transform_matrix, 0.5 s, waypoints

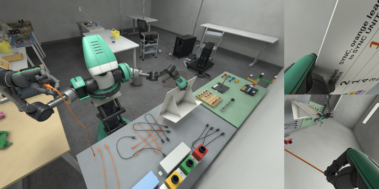R 472 -318 1448, 94 30 -17, -30 95 0, 0, tips 14 43 123, 24 47 125, 6 50 124, -10 43 56, -22 41 51. L 517 500 1094, -6 51 -86, -100 2 8, 0, tips 6 -36 123, 21 -48 124, 4 -49 124, -13 -48 122, -27 -47 109. Base. Camera 931 -262 1748, -58 46 -68, 61 80 2
right matrix: -0.164 -0.303 0.939 0.472 -0.051 0.953 0.299 -0.318 -0.985 0.001 -0.171 1.448; gripper: 0.000; thumb: 0.014 0.043 0.123; index: 0.024 0.047 0.125; middle: 0.006 0.050 0.124; ring: -0.010 0.043 0.056; little: -0.022 0.041 0.051
left matrix: -0.057 -0.997 -0.060 0.517 -0.858 0.018 0.513 0.500 -0.510 0.080 -0.856 1.094; gripper: 0.000; thumb: 0.006 -0.036 0.123; index: 0.021 -0.048 0.124; middle: 0.004 -0.049 0.124; ring: -0.013 -0.048 0.122; little: -0.027 -0.047 0.109
base: 0.000 0.000 0.000

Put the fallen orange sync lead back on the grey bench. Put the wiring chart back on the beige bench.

right matrix: -0.178 -0.311 0.934 0.461 -0.058 0.951 0.305 -0.334 -0.982 0.000 -0.187 1.421; thumb: 0.016 0.053 0.120; index: 0.022 0.041 0.123; middle: 0.005 0.048 0.122; ring: -0.010 0.041 0.057; little: -0.021 0.041 0.051
left matrix: -0.060 -0.996 -0.062 0.518 -0.857 0.019 0.515 0.499 -0.512 0.084 -0.855 1.095; thumb: 0.013 -0.067 0.109; index: 0.019 -0.030 0.115; middle: 0.005 -0.046 0.122; ring: -0.011 -0.041 0.119; little: -0.026 -0.044 0.107
